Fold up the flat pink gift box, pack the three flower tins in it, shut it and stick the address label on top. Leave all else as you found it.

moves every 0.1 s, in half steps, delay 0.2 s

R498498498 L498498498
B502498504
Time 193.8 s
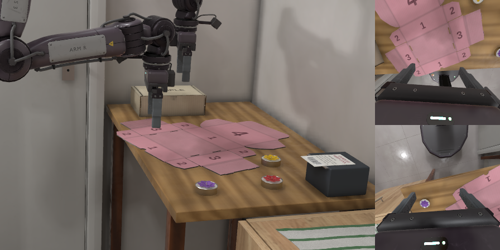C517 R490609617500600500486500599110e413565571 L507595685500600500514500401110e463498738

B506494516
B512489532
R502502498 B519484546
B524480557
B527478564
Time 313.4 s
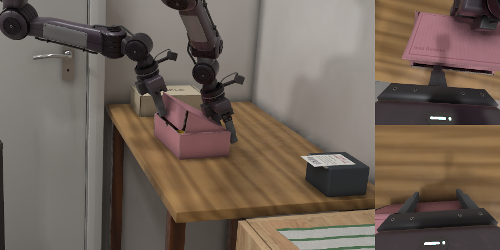C517 R542639690536592515536501407092e502528623 L494626694534593515538501407000e386563699

R506510498505498482500 L482496491
R506512498 L467494486
R504516498 L457494482
L471494487
L488498493
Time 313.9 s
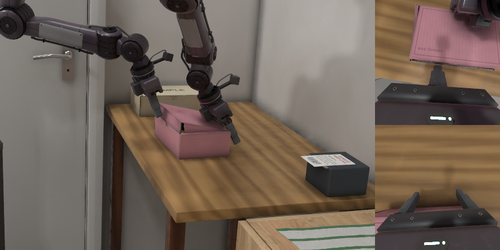C517 R545640692547586519536501407092e502529622 L490626692535593514538500407000e382563700

hold
hold
hold
hold
hold
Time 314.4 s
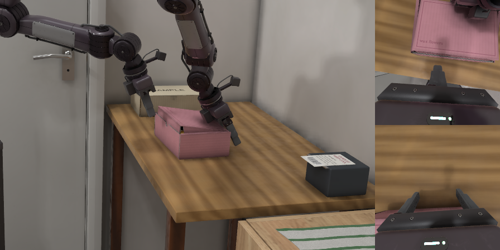C517 R545641692547586519536501407092e501530623 L486626691535593515538500407000e379562701

L500500502
hold
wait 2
R496468494
R494430490500500494460e551450472
R503418480506504494460e556442459
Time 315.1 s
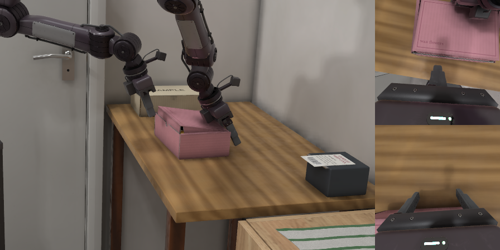C517 R545640691547587519537500407092e501530623 L486626691535593514538500407000e379562701

R508432462510506496460 L496490496500500500540
R517448449518514499500 L496454496502500494540
R523462441524520499500 L500422498505502488540
R529472437528522497460 L528434507507504486540
R529478437528522497468 L557470517507502486528
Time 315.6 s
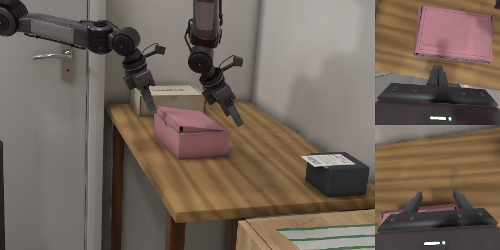C517 R547623683551583524529509405069e515517608 L486619691538591515538500407009e378562702

R531480437528522499500 L575514524505502486500
R533480438528524499500 L571548524505502486500
R533482436528524497500e505486434 L541556514e536500506
R529482435528522497500 L510552504
R527480437528522497500 L494542500500502498500
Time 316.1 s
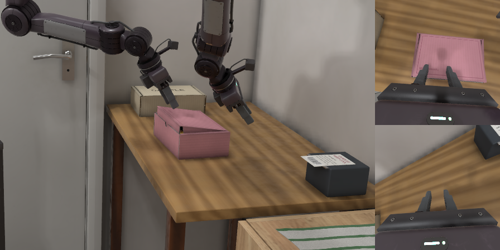C517 R556617665558574533508535407030e520513585 L502620696549585519536500407044e386561706

R527482435528522497500 L492532498
R531484437528522497500e485512441 L494528500
R533486438528522497500 L498524500
R531486437528522497500 L498520500
R533488438528524497500 L496514500
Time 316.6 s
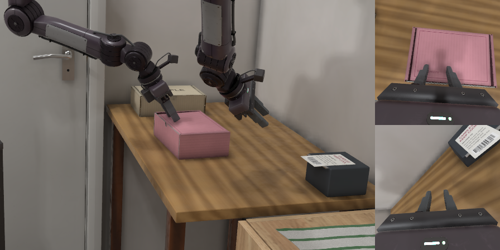C517 R565612647568563538490559420030e519511567 L502628696550584519535500406044e388561706

R535490438528524497500 L496476500
R533488438528522497500 L498436502500502504460
R529486435528522497500 L511436513506510504460
R525488433528524497500 L515472519510522508460
R523496433528524497500e491510488 L521490523512526509500
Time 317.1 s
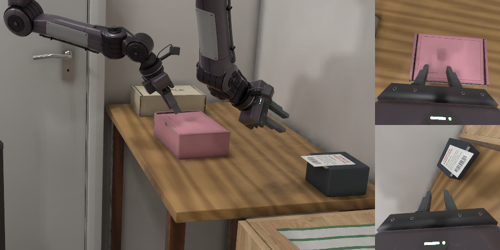C517 R574610630577552537476578442030e514513555 L503620696549585518533501406044e387561706

R523506437528522497500e492514496 L525494525512528509468
R514530453528522497500 L525494525511528511500
R502554468528524497500 L523494525511526511500
R495566484528524497500 L521494523512526509500
R494564494524522497500 L521494525512528509500
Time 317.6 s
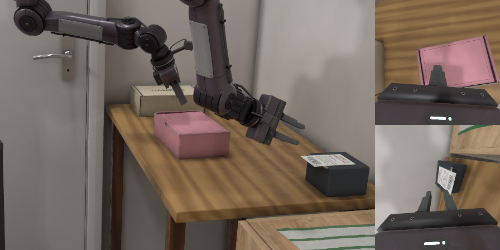C517 R580614613586540532468591472030e510517552 L510618702545588516508514401000e394561708

R494538500514514499500 L523492525511528511500
R494510500 L523492523511526511500
L521494523512526509500
L521494521516532509500
R498498502 L513494513525558511500
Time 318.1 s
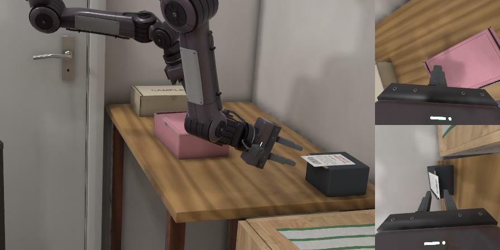C517 R580624612590535526467594490030e507532561 L517617709541590515480525405000e404558710

L502496504533576514500
L496500504524552509500
hold
L496498500500502500500
L496498500
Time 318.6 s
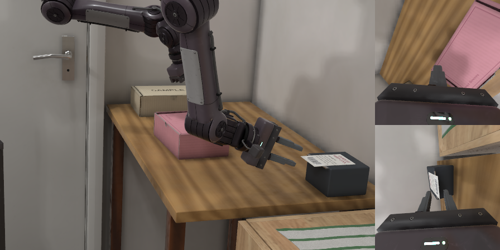C517 R580625612590535526466594490030e507531561 L519616712540590515438539432000e411553717

hold
hold
L496498502
R498498504
L496498502
hold
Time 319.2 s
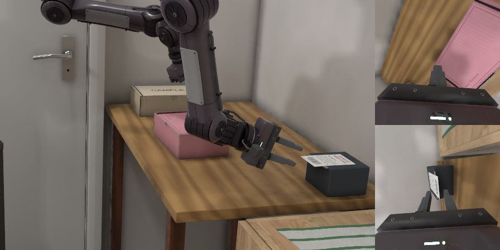C517 R580625612590535526466594490030e507531561 L519616711540590515438539432000e411553717

hold
hold
R516504507506484500500
R535508514512470503500
R543512514512466503500
R539510512510468502484
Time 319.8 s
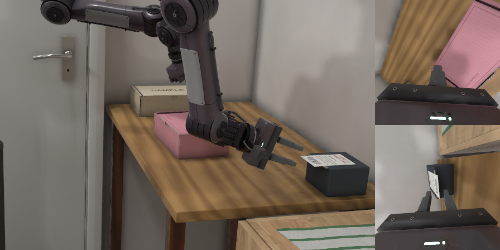C517 R581625613589534531467594490030e507532561 L519616712540590515438539432000e411553717

R520500509506480502500
R502492504
hold
R496494500500500500500
hold
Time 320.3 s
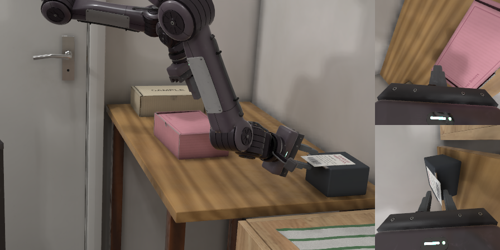C517 R590627616579533552467594490022e505536566 L519616712540590515438539432000e411553717

R498498500500500500486
hold
hold
R496502500
R492488500
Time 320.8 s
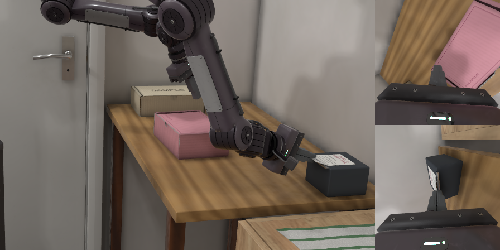C517 R590626615579533552467594490000e505536565 L519616712540590515438539432000e411553717

R488462497e523456475
R478436495e526434455
R472418493e513430435
R474432495e501448444
R486462499
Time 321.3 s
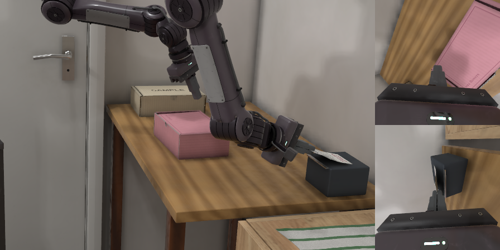C517 R588619615579533552467594490000e509527559 L519616712540590515438539432000e411552717

R496490502 L498500502
hold
hold
hold
hold
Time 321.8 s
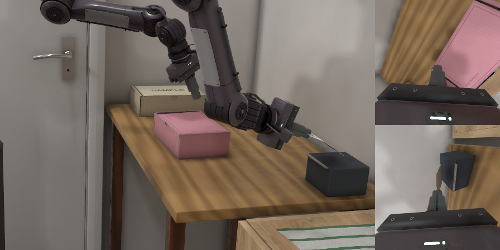C517 R585610614579534552467594490000e509520551 L519616712540590515438539432000e411552717

hold
R496496500
hold
hold
R467496528
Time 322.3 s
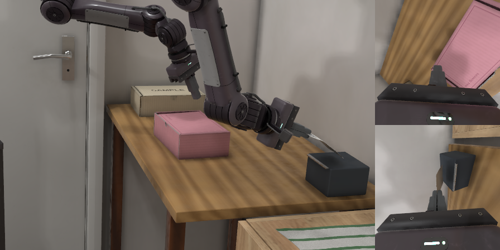C517 R585610614579533552467594490000e509520551 L519616712540590515438539432000e411552717

R435496557
R425494568500498500500
R425494568e505512520
R427494566500498498500e507516526
R429496567e505520530
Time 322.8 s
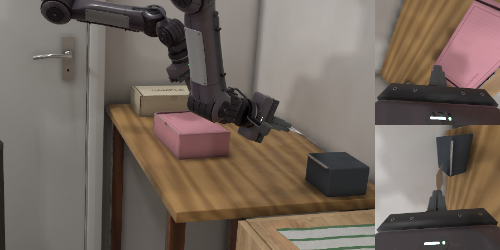C517 R572609626578534553467594490000e509521552 L519616712540590515438539432000e411552717

R427496566500498500500
R425496566
R425496566500498500500
R427496566e498530544
R427496566502498500500e498532550
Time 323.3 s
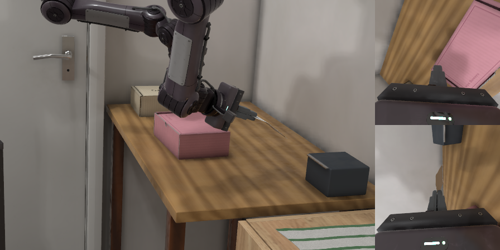C517 R553609644578534554467594489000e509526559 L519616712540590515438539432000e411552717

R427496568e491536552
R427498566500498498500e485538553
R427498566e483538557
R427500564500498500500e479538559
R427502564e471538557
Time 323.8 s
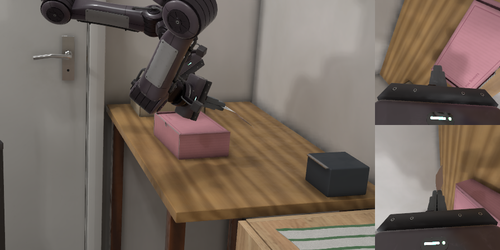C517 R533608663577533555468594489000e507536572 L519616712540590515438539432000e411552717

R429504567500498500500e456546548
R429512565
R429520563500498500500
R435528557 L498500494
R456540532 L508514464
